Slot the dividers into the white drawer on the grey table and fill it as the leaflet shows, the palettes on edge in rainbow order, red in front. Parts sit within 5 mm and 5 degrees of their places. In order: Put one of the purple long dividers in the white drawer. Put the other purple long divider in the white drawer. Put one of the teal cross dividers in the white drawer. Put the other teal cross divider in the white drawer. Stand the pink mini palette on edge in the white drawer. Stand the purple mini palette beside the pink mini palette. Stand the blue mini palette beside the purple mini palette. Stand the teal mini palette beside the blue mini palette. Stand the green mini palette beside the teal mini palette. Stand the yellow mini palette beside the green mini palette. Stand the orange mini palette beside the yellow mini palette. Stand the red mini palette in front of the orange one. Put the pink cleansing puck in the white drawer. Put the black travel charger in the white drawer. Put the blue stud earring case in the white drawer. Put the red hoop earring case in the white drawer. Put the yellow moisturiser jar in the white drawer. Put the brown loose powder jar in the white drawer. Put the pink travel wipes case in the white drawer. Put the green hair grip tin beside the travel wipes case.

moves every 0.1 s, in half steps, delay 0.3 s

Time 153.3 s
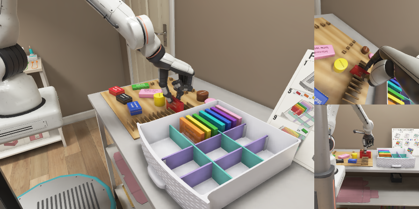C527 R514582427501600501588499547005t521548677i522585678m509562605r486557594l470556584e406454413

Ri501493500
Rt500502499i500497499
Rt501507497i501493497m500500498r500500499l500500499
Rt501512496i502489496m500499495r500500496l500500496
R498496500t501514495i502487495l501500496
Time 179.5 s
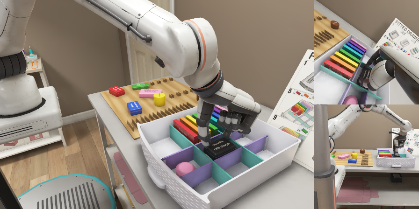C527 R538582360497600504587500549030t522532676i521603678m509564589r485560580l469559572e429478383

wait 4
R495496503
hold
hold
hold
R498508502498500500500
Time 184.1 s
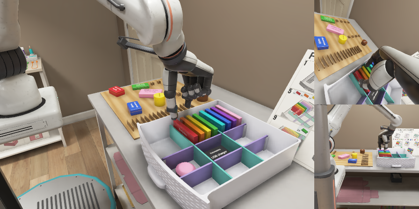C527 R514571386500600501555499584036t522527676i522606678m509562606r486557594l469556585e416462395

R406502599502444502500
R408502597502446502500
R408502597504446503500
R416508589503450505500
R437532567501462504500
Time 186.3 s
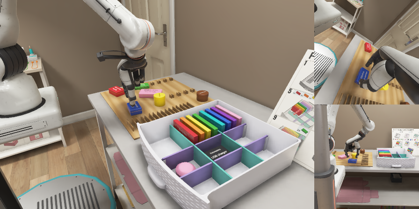C527 R470583434500600501466499594036t522527676i522606678m509562606r486557594l469556585e406454413

R498522500
R498512500
R498504500
hold
hold
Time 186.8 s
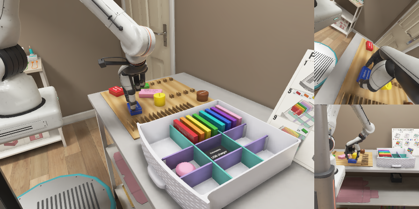C527 R470588434500600501466499594036t522527676i522606678m509562606r486557594l469556585e410456412

Rt500503500i500498500
Rt500505500i500496500
hold
Rt500505500i500495500
Rt500505500
Ri500495500
Rt500506500i500494500
hold
Rt500506500i500499500
Rt500507500
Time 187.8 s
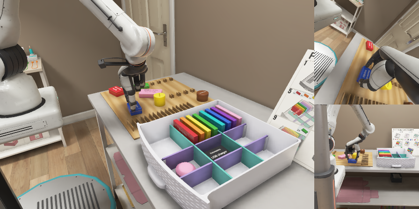C527 R470588434500600501466499594033t521528677i521603678m509562606r486557594l469556585e409456412

hold
Rt500508499
Rt500508499
Rt500508499
hold
Rt501504499i501495499
Rt501510498i501489498m500500496r500501497l501500497
Rt502515497i502484497m500499495r500500496l501501496
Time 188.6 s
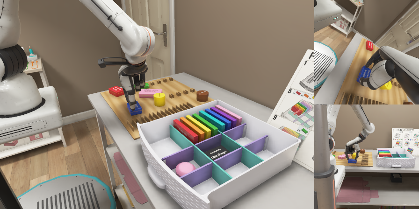C527 R470588434501600501466500594028t521534677i521604678m509562606r486557594l469556585e409455412

R498506500500498502500t501517497i502483497r500500496
Rm500500495r500500496l501501496
Rt501517496m500500495r500500496
Rm500500496r500501496l501501497
Rm500500496r500501496l500501497
R498504500m500500496r500501496l500501497
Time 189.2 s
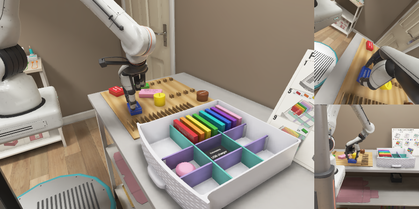C527 R470588434500600500466500594027t521534677i521604678m509561599r486557588l470557579e410456412

R498494500m500500496r500501496l500501497
R498478500m500501497r499501496l500501497
R500448498500502500500
R506422493500504500500m500502498r499502498l500501498
R526408481502514500500
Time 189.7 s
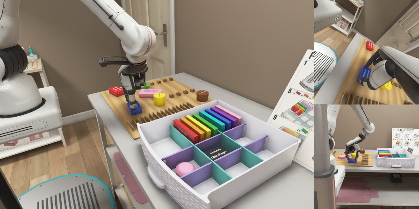C527 R470588434500600500465500594027t521534677i522604678m509561593r486558583l470558575e409455412

R552410464502524500500
R581436443504536501500
R596470432504544501500
R603490427504546501500
R608496424504548501500
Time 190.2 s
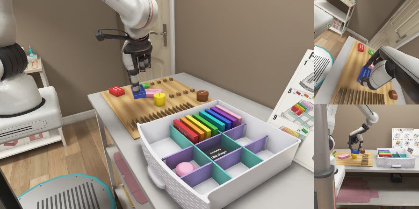C527 R479566428501600502479498598028t521534677i522604678m509563590r485560580l469560572e401452412

R608500424502550498500
R608500424503550496500
R606498424503550496500
R605498426501550496500
R605498426501550494500
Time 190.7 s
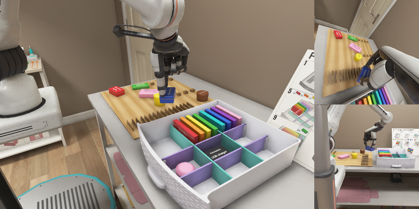C527 R507564408500600506523494597028t521534677i522604678m509563590r485560580l469560572e414459402

R605498426501550494500
R603498427501548494500
R605500428501548494500
R600510429501548494500
R591522435501544496500
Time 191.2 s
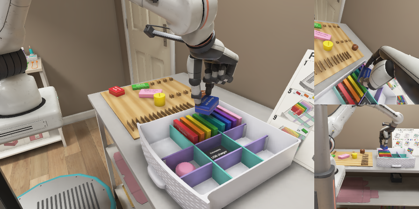C527 R534564390502600509561492579028t521534677i522604678m509563590r485560580l469560572e426470393

R559546459501530496500
R528566481499514494500
R509558494497506493500
R502536498
R500514500
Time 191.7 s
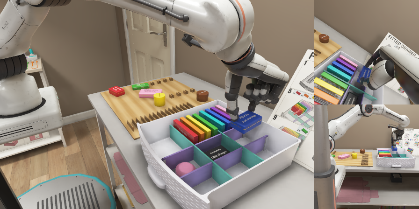C527 R559571373505599510586491549028t521534677i522604678m509563590r485560580l469560572e437485386

hold
hold
hold
hold
hold
hold
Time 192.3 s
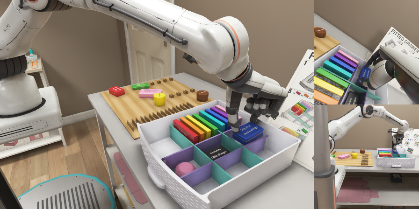C527 R560579372508599509587489548028t521534677i522604678m509563590r485560580l469560572e438488386

hold
R496496501
R495496503
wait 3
R496508499500502500500
R496516499500504500500
R496520499
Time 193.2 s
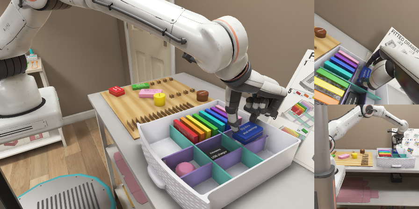C527 R560578372508599509587489548028t521534677i522604678m509563590r485560580l469560572e438487386

R498514502
R498508502
hold
hold
Rt501515497i501485497m500500501r500501501l501499501
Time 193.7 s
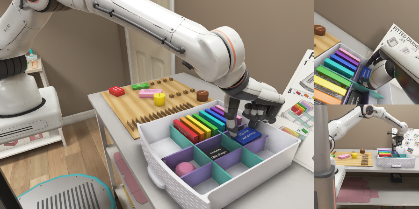C527 R560583372508599509588489546028t521534677i522603678m509563590r485560580l469560572e439488386

R500498502t501506498i501491498m500499506r500499502l502497504
Rt500497499i500499499m500499508r500498507l501498506
Rt500495500i500502500m500497512r500497512l501498507
Rt500496500m499499510
R498494502i499504500r500499507l500499502
R500486502i499504500l500500502
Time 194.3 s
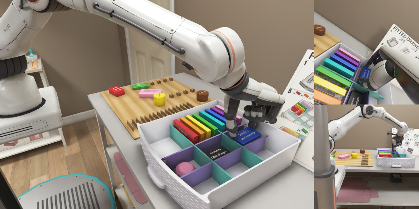C527 R560583372508599509588489547030t521531676i522602678m509562597r486559585l469557577e439488386

R500474502i499504500m500501501r500500501l500500502
R498456500i499502500l500500502
R496444499i500500501l501500502
R496450499i500498500
R496468501l501499502
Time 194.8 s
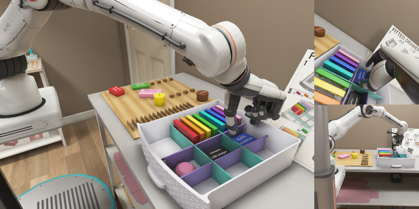C527 R560579372508599509588489546035t521528676i521607678m509561605r486557594l469556582e438488386

R498486502
hold
R498498500
hold
hold
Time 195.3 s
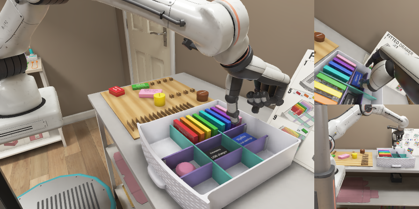C527 R560571372508599509588489546035t522528676i521605678m509562605r486557594l470555585e436484387

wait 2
R498484502t500498500i500502500
R493472505
R478464520500492500500
R457468538500482500500
R435486560498472500500
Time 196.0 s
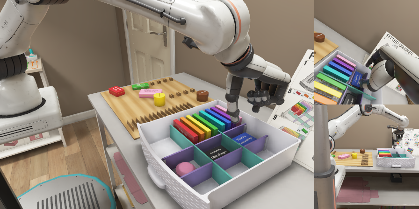C527 R560570372508599509588489546035t521527676i521606678m509562605r486557594l470555585e436484387

R415504574498464500500
R405514586498458500500
R404512588498458502500
R402514590497456504500
R402514588497456504500
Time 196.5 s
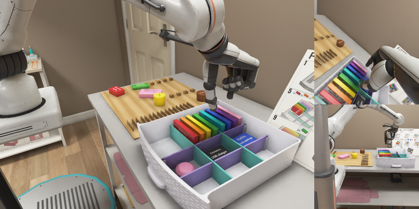C527 R544566386507599509575489566037t521526676i521607678m509562605r486557594l470555585e429473392

R402514590500456502500
R402514588500458502500
R400514590499456504500
R402514590499456504500
R402516590497456504500
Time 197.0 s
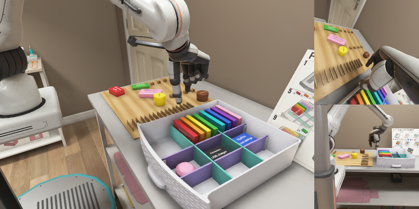C527 R518570411505600507542491590037t521526676i521607678m509562605r486557594l470555585e418462401

R404514588497458504500
R404514588500458502500
R402514590500456502500
R402514588499456504500
R402516590499458504500
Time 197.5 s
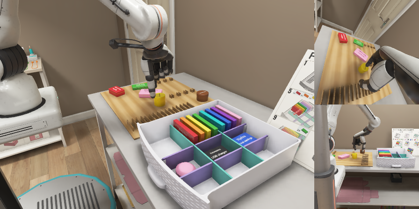C527 R492574435503600505504495600037t521526676i521607678m509562605r486557594l470555585e409456410

R405516586498460502500
R405514586498458502500
R405514585500458502500
R412512580500460502500
R422512570500466502500
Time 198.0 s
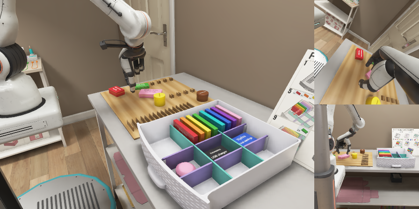C527 R466578460501600502464499593037t521526676i521607678m509562605r486557594l470555585e401452419

R438510555502474502500
R458506536502482502500
R475502523502490502500
R487500512502494502500
R496500501
